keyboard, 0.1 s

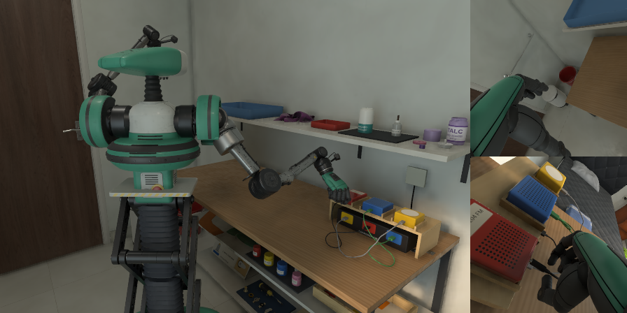R 429 526 1182, 4 100 3, 55 0 -84, 8, tips 17 30 107, 18 62 109, 7 44 68, -10 42 59, -21 40 55. L -364 10 1590, 0 100 0, -2 0 -100, 96, tips 15 12 123, 21 -106 124, 4 -106 125, -13 -107 122, -28 -104 102. Base. Camera 636, 0 26 97, 100 1 0

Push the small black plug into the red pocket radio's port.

R> s1 x2 ring 0 1 0
